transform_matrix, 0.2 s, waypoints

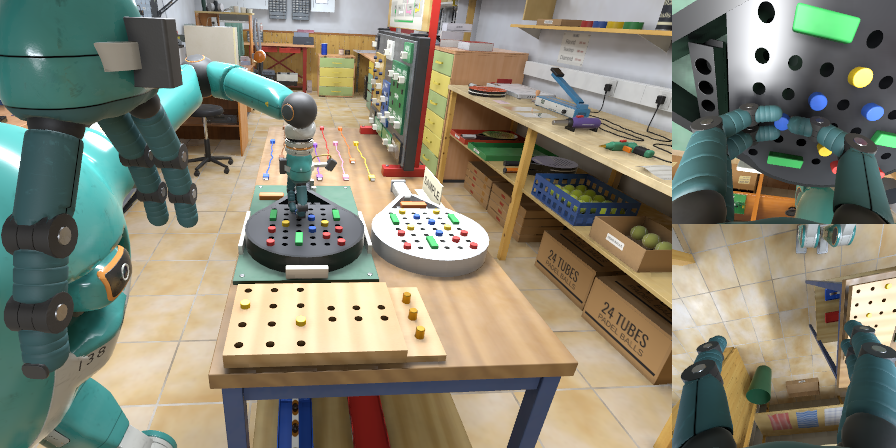R 353 -262 309, 0 0 -100, 0 100 0, 126, tips 0 -75 146, 12 74 147, -12 74 147. L 382 388 39, -1 1 -100, 26 -96 -1, 6, tips 0 12 129, 12 -10 130, -12 -11 131. Base. Camera 484 -477 445, -2 90 -44, 100 4 4
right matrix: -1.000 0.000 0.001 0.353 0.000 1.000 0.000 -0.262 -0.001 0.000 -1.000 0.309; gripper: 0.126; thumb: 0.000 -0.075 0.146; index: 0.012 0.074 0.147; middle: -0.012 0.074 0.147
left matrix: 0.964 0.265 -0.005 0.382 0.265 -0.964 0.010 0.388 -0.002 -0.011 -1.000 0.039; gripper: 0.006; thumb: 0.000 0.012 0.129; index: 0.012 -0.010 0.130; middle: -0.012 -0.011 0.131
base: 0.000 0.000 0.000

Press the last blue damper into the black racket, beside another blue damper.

left matrix: 0.964 0.264 -0.006 0.382 0.264 -0.964 0.008 0.387 -0.004 -0.010 -1.000 0.032; gripper: 0.000; thumb: 0.000 0.000 0.122; index: 0.012 0.000 0.125; middle: -0.012 0.002 0.123
